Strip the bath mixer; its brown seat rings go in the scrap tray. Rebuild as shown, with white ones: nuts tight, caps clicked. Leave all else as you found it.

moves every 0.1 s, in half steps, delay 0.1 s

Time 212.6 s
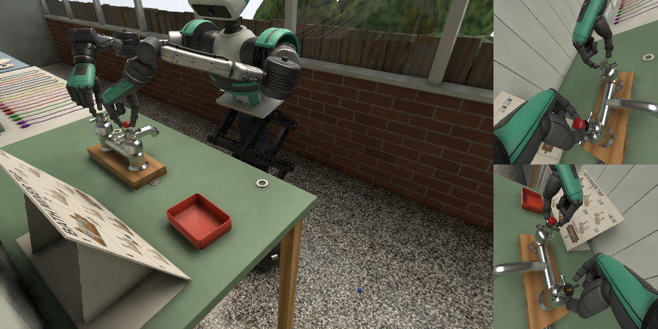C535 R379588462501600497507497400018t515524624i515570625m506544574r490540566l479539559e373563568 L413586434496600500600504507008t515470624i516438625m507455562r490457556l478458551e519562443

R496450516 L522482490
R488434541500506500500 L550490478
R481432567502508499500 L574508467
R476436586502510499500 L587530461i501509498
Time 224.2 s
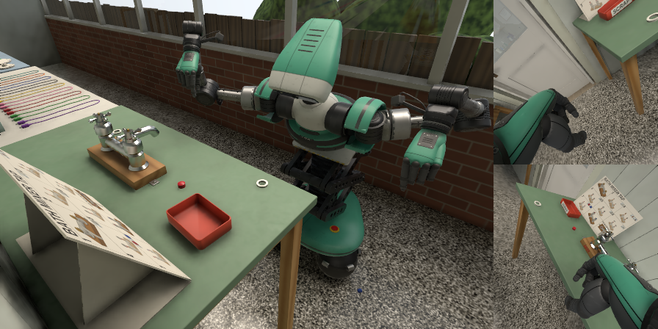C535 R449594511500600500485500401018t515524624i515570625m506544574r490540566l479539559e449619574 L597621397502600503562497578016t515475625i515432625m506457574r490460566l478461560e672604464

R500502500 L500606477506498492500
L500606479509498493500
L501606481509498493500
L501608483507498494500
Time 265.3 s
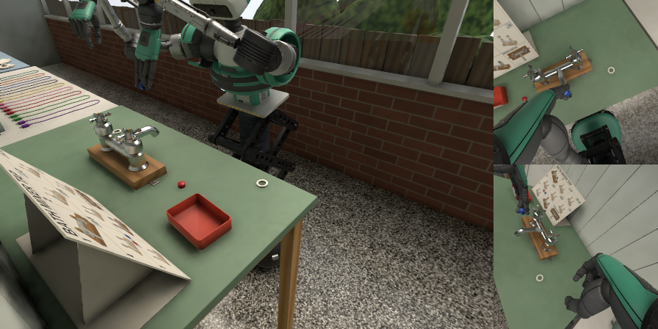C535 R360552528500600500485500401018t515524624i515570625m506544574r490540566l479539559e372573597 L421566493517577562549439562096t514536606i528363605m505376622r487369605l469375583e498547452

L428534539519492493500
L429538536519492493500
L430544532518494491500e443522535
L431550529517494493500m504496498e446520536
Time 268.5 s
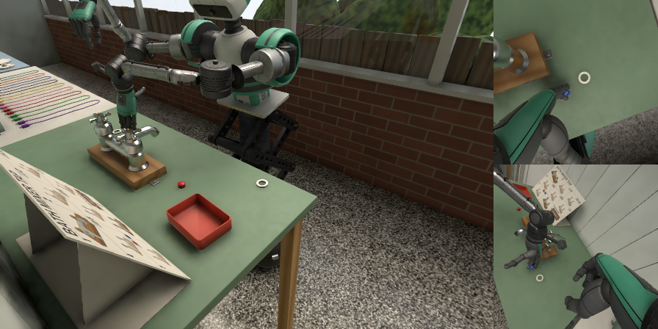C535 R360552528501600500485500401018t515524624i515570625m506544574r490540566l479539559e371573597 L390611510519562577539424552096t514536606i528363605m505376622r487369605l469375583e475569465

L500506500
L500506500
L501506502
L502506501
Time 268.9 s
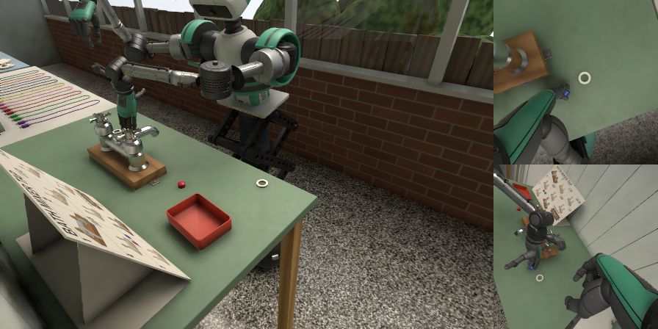C535 R360552528501600500485500401018t515524624i515570625m506544574r490540566l479539559e371573597 L390613510519561577539424552096t514536606i528363605m505376622r487369605l469375583e475569465

L500500500m504496498
L500498500m502497499
hold
hold
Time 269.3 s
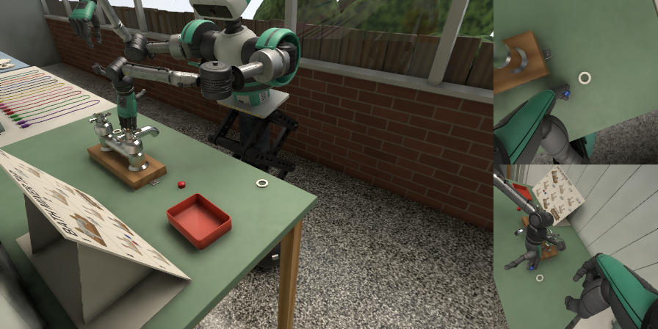C535 R360552528501600500485500401018t515524624i515570625m506544574r490540566l479539559e371573597 L390613510519562576539424552096t514536606i528363605m505377622r487369605l469375583e475569465

hold
hold
Li496500500
hold
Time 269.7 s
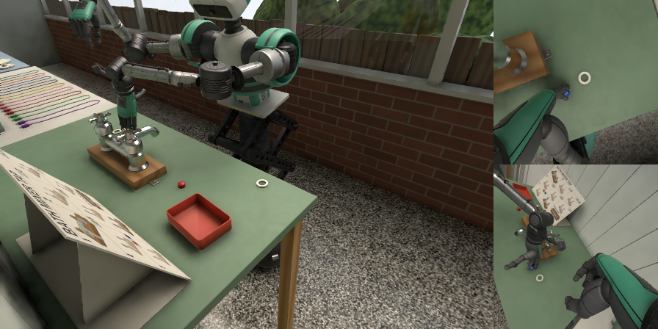C535 R360552528501600500485500401018t515524624i515570625m506544574r490540566l479539559e371573597 L390613510519562577539424552096t514536606i528363605m505376622r487369605l469375583e475569465

hold
hold
hold
L500502500
hold
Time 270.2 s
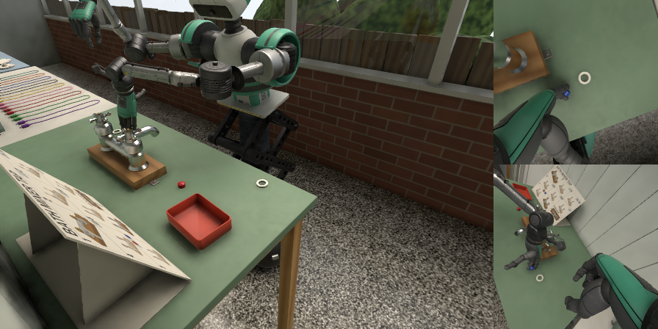C535 R360552528501600500485500401018t515524624i515570625m506544574r490540566l479539559e371573597 L390613510519562577539424552096t514536606i528363605m505377622r487369605l469375583e475569465

hold
Lm502498498
hold
Li498501501m502496499
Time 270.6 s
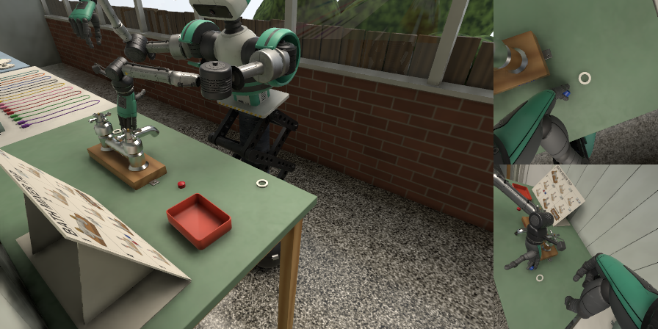C535 R360552528501600500485500401018t515524624i515570625m506544574r490540566l479539559e371573597 L390613510519562576539424552096t514536606i528363605m505378622r487369605l469375583e475570465

Li500498497m502496499
hold
Li500498497
hold
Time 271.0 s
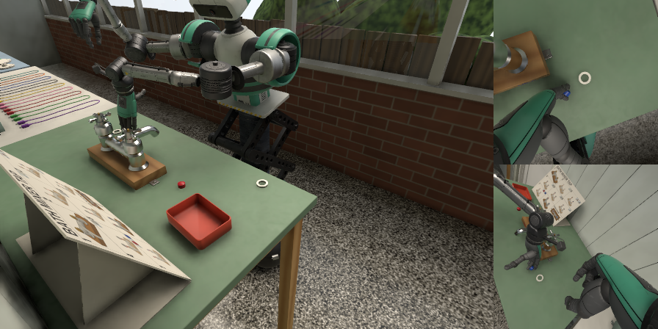C535 R360552528501600499485500401018t515524624i515570625m506544574r490540566l479539559e371573597 L390613510519562576539424552096t514536606i529363605m505377622r487369605l469375583e475569465

Li499497497
Li498497497
Li497497497
Li496497497
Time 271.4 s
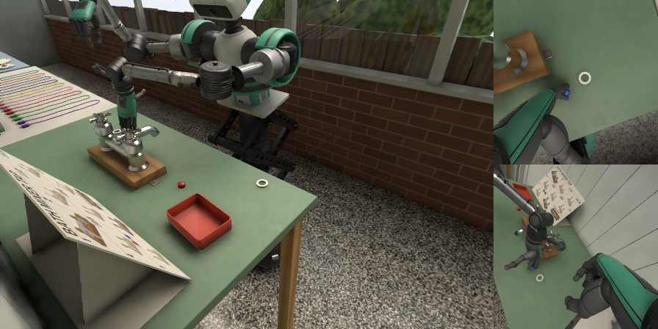C535 R360552528501600500485500401018t515524624i515570625m506544574r490540566l479539559e371573597 L390613510519562576539424552096t514536606i528362603m505377622r487369605l469375583e475569465

hold
Li498498497
Li500498497
Li502498497
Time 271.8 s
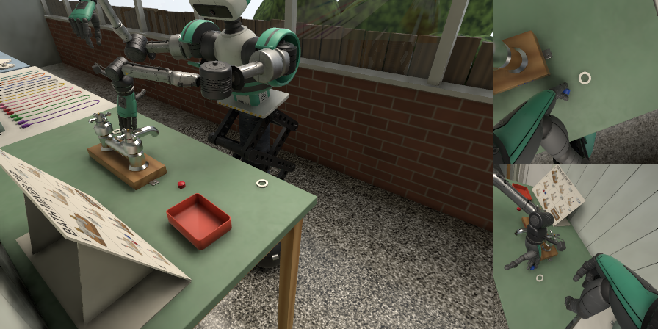C535 R360552528501600500485500401018t515524624i515570625m506544574r490540566l479539559e371573597 L390613510519562576538424552096t514536606i527360601m505377622r487369605l469375583e475569465

Li503498497
Li504498497
hold
Li500498497
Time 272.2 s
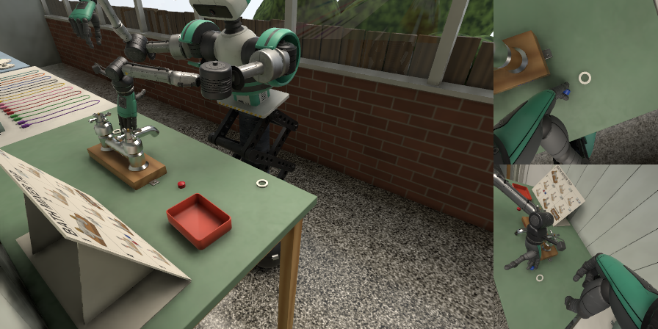C535 R360552528501600500485500401018t515524624i515570625m506544574r490540566l479539559e371573597 L390613510519562576538424552096t514536606i531360602m506377622r487369605l469375583e475569465

Li498497497
hold
Li497497497m500508503
Li498498497m499508503
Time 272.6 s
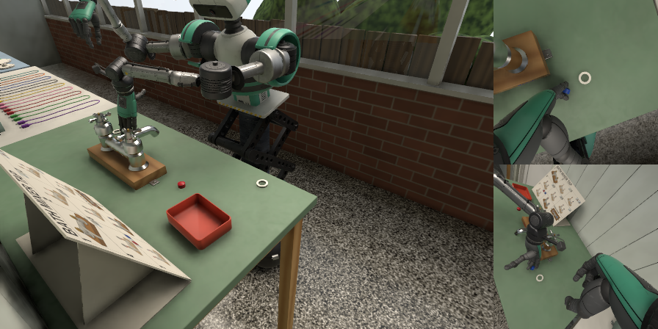C535 R360552528501600500485500401018t515524624i515570625m506544574r490540566l479539559e371573597 L390613510519562576538424552096t514536606i529358599m506377622r487369605l469375583e475569465

Li498498497
hold
Li500498497
hold
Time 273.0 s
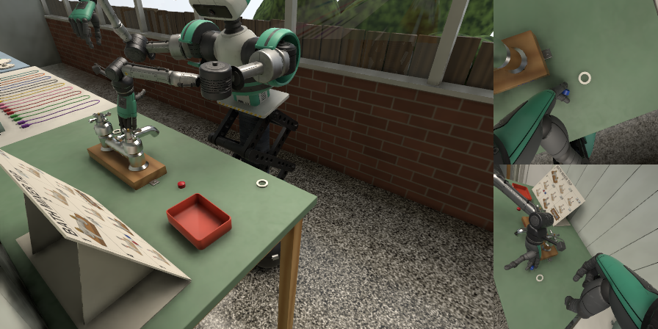C535 R360552528501600500485500401018t515524624i515570625m506544574r490540566l479539559e371573597 L390613510519562577539424552096t514536606i526359600m505385625r487369605l469375583e475570465

hold
Li500498497
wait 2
Li500498497
hold
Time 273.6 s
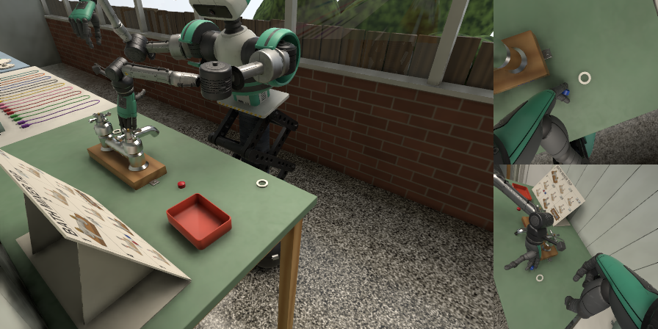C535 R360552528501600500485500401018t515524624i515570625m506544574r490540566l479539559e371573597 L390613510519562577539424552096t514536606i526359601m505385625r487369605l469375583e475570465

L502500499
Li500498497
hold
hold
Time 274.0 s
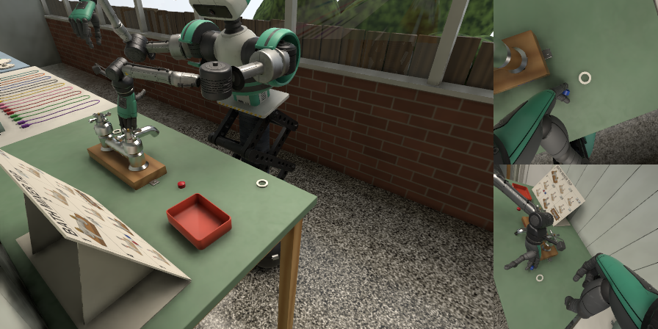C535 R360552528501600500485500401018t515524624i515570625m506544574r490540566l479539559e371573597 L390613510519562577539424552096t514536606i526360601m505385625r487369605l469375583e475570465

Lm500504500
Lm499508502
Lm499508502
Li501498498m499508502
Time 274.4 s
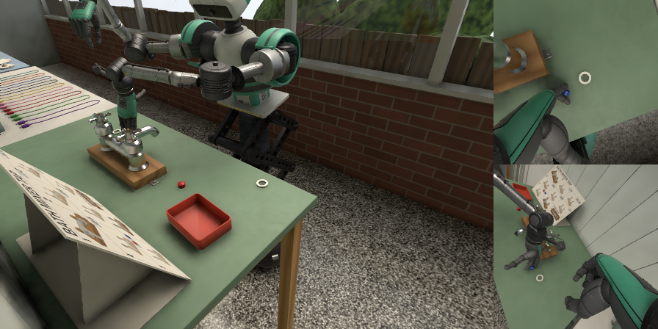C535 R360552528501600500485500401018t515524624i515570625m506544574r490540566l479539559e371573597 L390613510519562577539424552096t514536606i526360602m504392626r487369605l469375583e475570465

Lm500508501
hold
Lm500504500
Lm500503499
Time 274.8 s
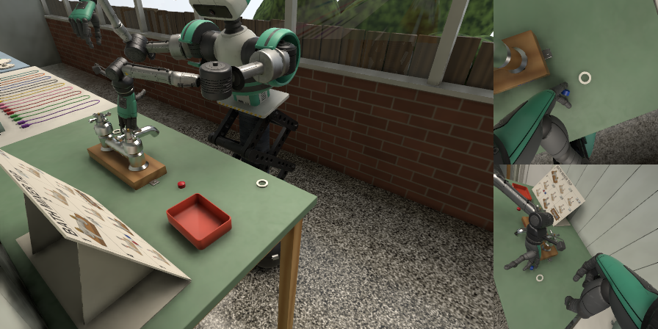C535 R360552528501600500485500401018t515524624i515570625m506544574r490540566l479539559e371573597 L390613510519562577539424552096t514536606i527358600m504402627r487369605l469375583e475570465

hold
Lm500503499
Lm500503499
Lm500503499
L502494499m500503499
L502472499
L500444500
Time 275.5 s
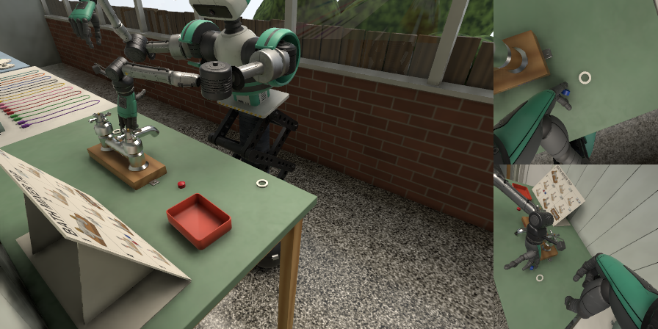C535 R360552528501600500485500401018t515524624i515570625m506544574r490540566l479539559e371573597 L391611510519562577538424552096t514536606i527358600m504406625r487369605l469375583e475569465

L501420502i500498497
L503406503
L509406502497506503500
L516414498492512508500e506448500
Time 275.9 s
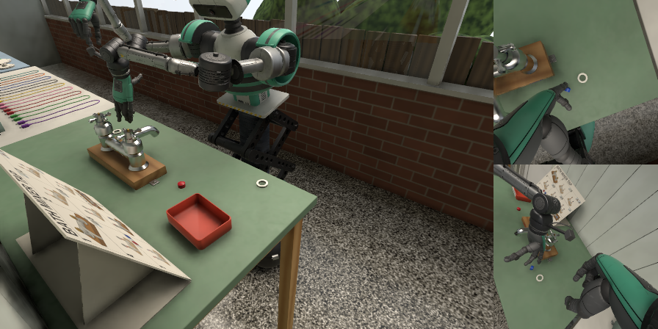C535 R360552528501600499485500401018t515524624i515570625m506544574r490540566l479539559e371573597 L391594510519563576540425552096t514536606i527359600m504406625r487369605l469375583e474561466

L525422491487518514500i500498497
L531428483482524517500
L539436475482526517500
L542442463480526518500i500498497
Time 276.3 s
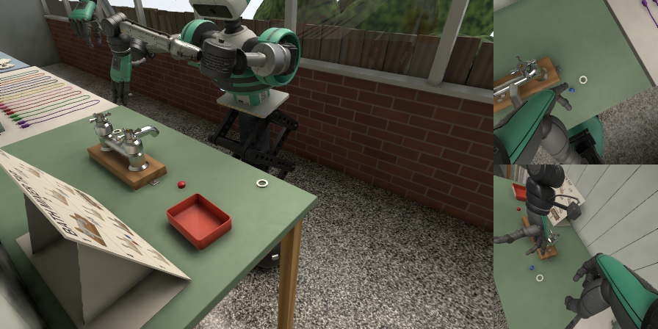C535 R360552528501600499485500401018t515524624i515570625m506544574r490540566l479539559e371573597 L397580507522573565556436553096t514536606i527360601m504406625r487369605l469375583e479552463

L544448450480526518500
L544452442480526516500
L544460434481526516500i500498497
L541466430482528517500e557488467
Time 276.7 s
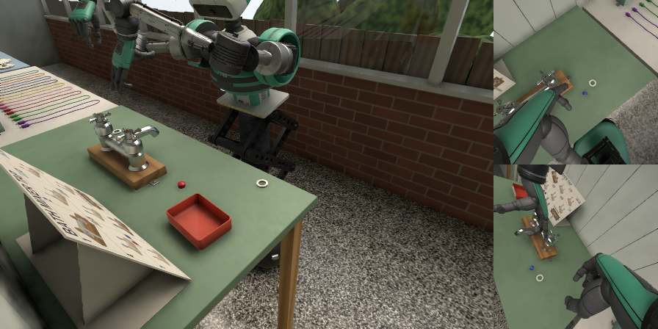C535 R360552528501600499485500401018t515524624i515570625m506544574r490540566l479539559e371573597 L406570495523584550572451549096t514536606i526360602m504406625r487369605l469375583e489548457

L537476423482528517500
L533482418480526516500i500498497
L526494414480524516500
L521500411480526518500
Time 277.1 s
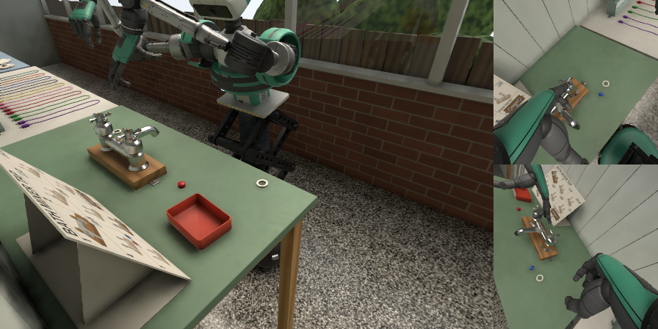C535 R360552528501600499485500401018t515524624i515570625m506544574r490540566l479539559e371573597 L413567478520592533586467540096t514536606i526361603m504406625r487369605l469375583e500549451

L515508406480526518500i501498497
L511514404480526518500
L506520403480526518500
L502524402482526517500i500497497
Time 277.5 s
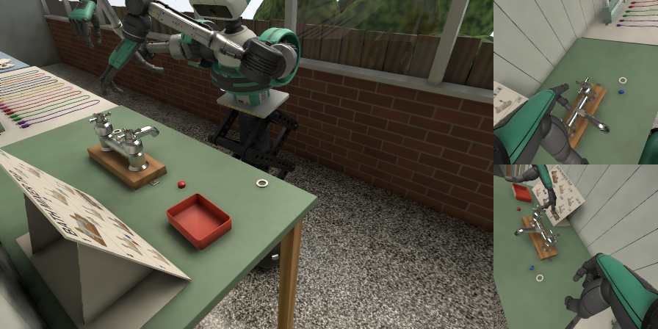C535 R360552528501600499485500401018t515524624i515570625m506544574r490540566l479539559e371573597 L415570458512598517595484526096t514536606i527362603m504406625r487369605l469375583e509554446

L499526399480526518500e532524487
L495528402480524516500
L496524418483520513500i500498497
L496516441489514511500i500498497
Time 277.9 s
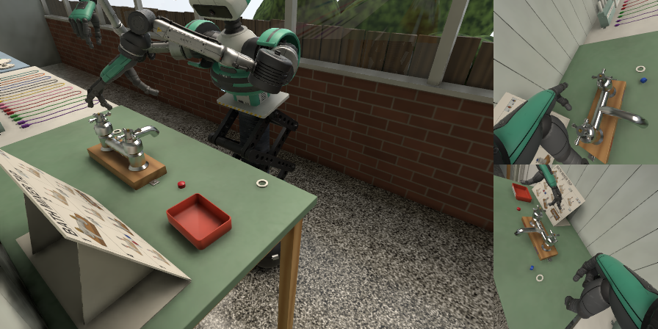C535 R360552528501600500485500401018t515524624i515570625m506544574r490540566l479539559e371573597 L414575438503600503599497511096t514536606i526359600m504406625r487369605l469375583e514559444

L498508469493508506500
Li500498497
hold
hold
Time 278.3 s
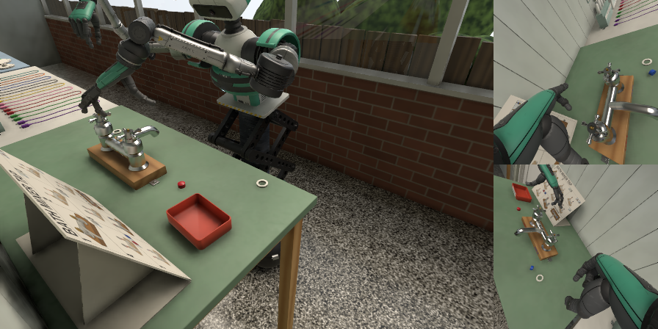C535 R360552528501600499485500401018t515524624i515570625m506544574r490540566l479539559e371573597 L413576433500600500600500507096t514536606i526360602m504406625r487369605l469375583e514560444

Li500498497
hold
Lt500498503i498502502m500506499r500502501
Lt503492508i495513511m500526492r500524509l501507508
Lt502485513i491525518m501541474r500567502l504542522
Lt500480513i492528516m502540460r502580476l508576506
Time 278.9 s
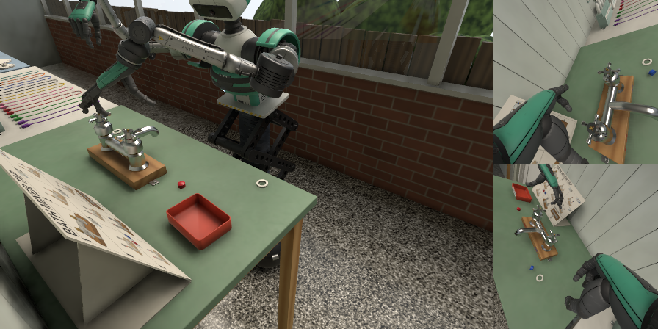C535 R360552528501600500485500401018t515524624i515570625m506544574r490540566l479539559e371573597 L413576434500600500600500508096t515531612i522370611m504424620r487384611l470379588e514560444

Lt500484509m501523460r503561453l509575470
Lt500490504i498508503l505541458
Lr501506481l502510470
Lm500501497l500500490
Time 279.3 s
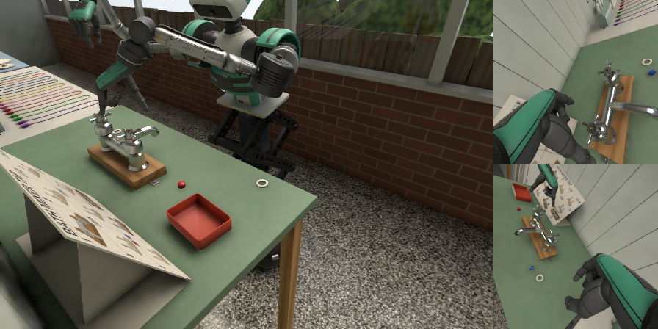C535 R360552528501600500485500401018t515524624i515570625m506544574r490540566l479539559e371573597 L413576434500600500600500508071t515513623i516397625m506456576r490460569l478461566e514560444

Lr500500498l501500496
hold
hold
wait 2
R503502495
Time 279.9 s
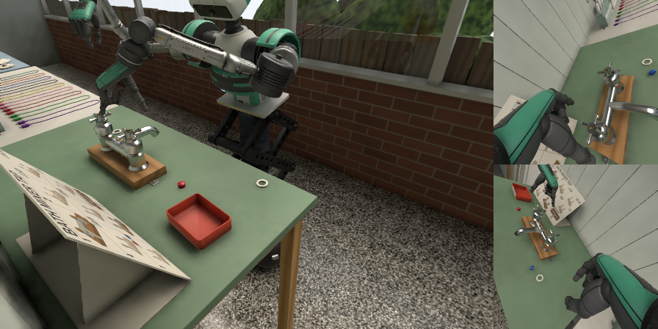C535 R360552528501600500485500401018t515524624i515570625m506544574r490540566l479539559e371573597 L413576434500600500600500508070t516512623i515398625m506457574r490460566l479461560e514560444

R507506481501498502500e500496500
R513512465501494504500e500490500
R520518453500492506500e501490502
R525530441500490506500e500488506 L502500499
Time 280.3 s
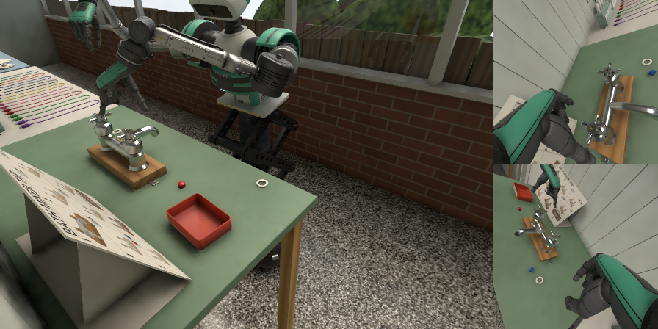C535 R362554522498600500488500401018t515524624i515570625m506544574r490540566l479539559e371572597 L413576434500600500600500508070t516512623i515398625m506457574r490460566l479461560e514560444

R531540433500488506500e500484506
R535552432499488504500e500484508
R538560433499488502500e502484508
R539570439500488500500e502484508
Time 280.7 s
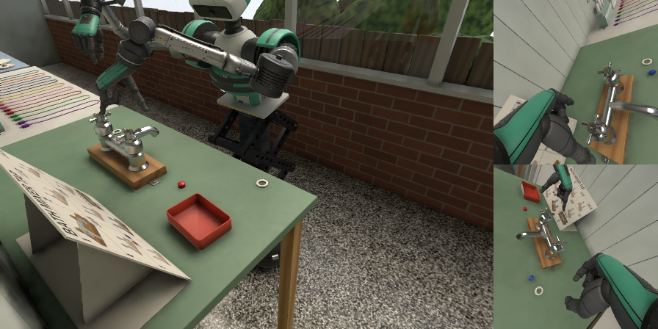C535 R369565508494600501496500400018t515524624i515570625m506544574r490540566l479539559e371568598 L413576433500600500600500508070t516512623i515398625m506457574r490460566l479461560e514560444

R539572448499488498500e502482508 L500498500
R536576457499490496500e502490514
R532572466498490494500e502490516
R528566475498492494500e503490510
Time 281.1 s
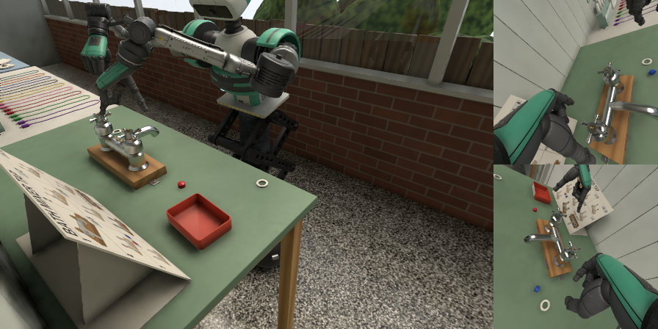C535 R377580499496600501505501400018t515524624i515570625m506544574r490540566l479539559e372565599 L413576433500600500600500508070t516512623i515398625m506457574r490460566l479461560e514560444

R525554485498496494500e503492510
R518540491498498494500e502494508
R511524495
hold
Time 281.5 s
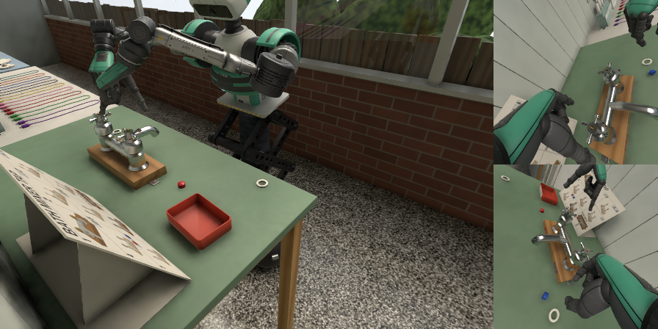C535 R380588496500600500507500400018t515524624i515570625m506544574r490540566l479539559e372564600 L413576433500600500600500507070t516512623i515398625m506457574r490460566l479461560e514560444

R502502499
hold
hold
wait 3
R501524502t500495500i500505500
